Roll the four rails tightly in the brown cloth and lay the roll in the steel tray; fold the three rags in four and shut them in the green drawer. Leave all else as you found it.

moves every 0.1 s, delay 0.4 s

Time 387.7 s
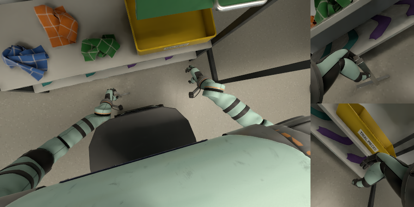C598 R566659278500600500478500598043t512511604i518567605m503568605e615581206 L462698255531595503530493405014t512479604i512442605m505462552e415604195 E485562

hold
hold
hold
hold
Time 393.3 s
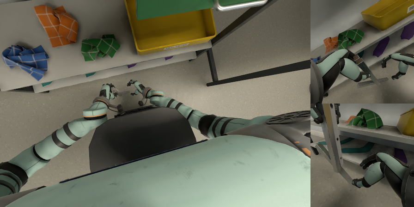C598 R485687262439576480469500595043t512511604i518567605m503568605e569609219 L468657257532595503530493405014t512478604i512442605m505462552e403597190 E485562

hold
hold
hold
hold
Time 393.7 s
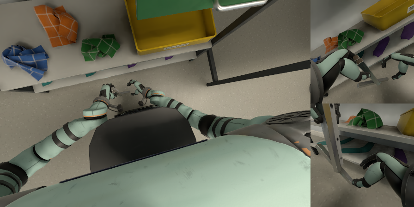C598 R485687262439576480469500595043t512511604i518567605m503568605e569609219 L468657257532595503530493405013t512478604i512442605m505462552e403597190 E485562

R495509498499500504500t501501500i500499500m500499500
R491520496497500509500i500498500m500498500
R490523495496500511500t501506500i500497500
R490521495497500510500t500502500i500498500m500498500
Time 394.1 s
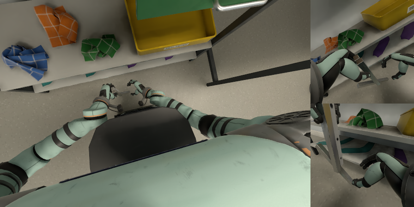C598 R485687262439576480469500595043t512511604i518567605m503568605e569609219 L468657257532595503530493405013t512478604i512442605m505462552e403597190 E485562

R492515497498500506500t500505500i500497500m500498500
R493509498t500512498i500492499m500495499
R492506497t500501500i500499500m500499500
R493504497t500509498i500494499m500496499e457490514
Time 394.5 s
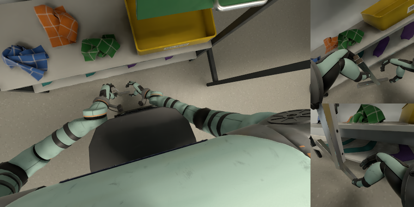C598 R482695260430568478469500595040t513513604i518566605m503566605e561610227 L468657257531595503530493405014t512478604i512442605m505462552e403597190 E485562

R496501498t500495501i500502501m500500501e469491510
Re488496504
hold
Rt500500501i500498500m500497500
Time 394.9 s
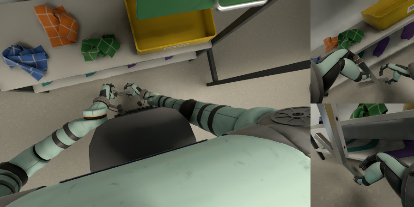C598 R478700259427564477470500595027t513521604i518560605m503563605e546608235 L468657257531595503530493405014t512478604i512442605m505462552e403597190 E485562

Rt500506499i500496499m500497499
Rt500503500i500497500
Rt500504499i500498499m500498499
Rt501512497i500493498m500496499
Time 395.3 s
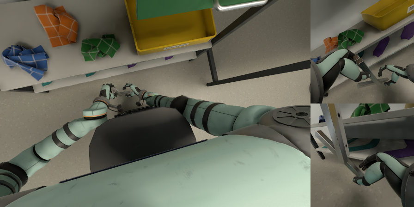C598 R477701259427564477470500595032t513518604i518562605m503563606e538606238 L468657257532595503530493405014t512478604i512442605m505462552e403597190 E485562

Rt500499500i500499500m500499500
Rt500508498i500495499m500498500
Rt501516494i500489497m500494498
Rt502521492i500487496m500493498
